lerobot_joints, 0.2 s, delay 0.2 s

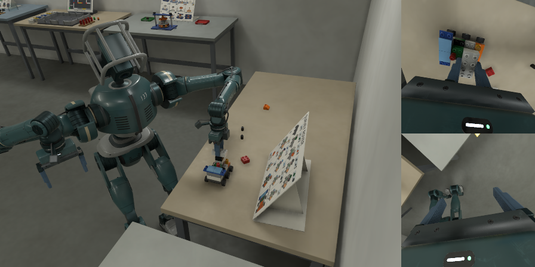R joints 140 69 -109 104 -66 112 -143, 370 -361 306, 0 0 -100, 0 -100 0, 110. L joints 103 56 -98 112 98 -89 -93, 423 234 134, 1 -1 -100, -51 86 -1, 30. Torso joints 305. Base. Camera 1295 -411 996, -69 44 -58, 58 81 -7
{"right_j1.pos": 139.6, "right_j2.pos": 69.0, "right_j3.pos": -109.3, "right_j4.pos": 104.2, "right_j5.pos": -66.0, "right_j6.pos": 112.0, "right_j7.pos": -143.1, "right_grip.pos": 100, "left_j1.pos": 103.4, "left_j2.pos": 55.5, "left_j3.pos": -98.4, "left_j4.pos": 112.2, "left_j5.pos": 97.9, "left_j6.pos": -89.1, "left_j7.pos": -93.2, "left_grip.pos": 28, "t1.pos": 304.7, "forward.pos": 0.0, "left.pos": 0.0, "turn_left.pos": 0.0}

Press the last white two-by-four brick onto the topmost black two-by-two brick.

{"right_j1.pos": 139.6, "right_j2.pos": 69.0, "right_j3.pos": -109.4, "right_j4.pos": 104.2, "right_j5.pos": -66.0, "right_j6.pos": 112.0, "right_j7.pos": -143.1, "right_grip.pos": 100, "left_j1.pos": 102.9, "left_j2.pos": 55.5, "left_j3.pos": -98.6, "left_j4.pos": 112.2, "left_j5.pos": 97.4, "left_j6.pos": -88.7, "left_j7.pos": -93.2, "left_grip.pos": 1, "t1.pos": 304.7, "forward.pos": 0.0, "left.pos": 0.0, "turn_left.pos": 0.0}
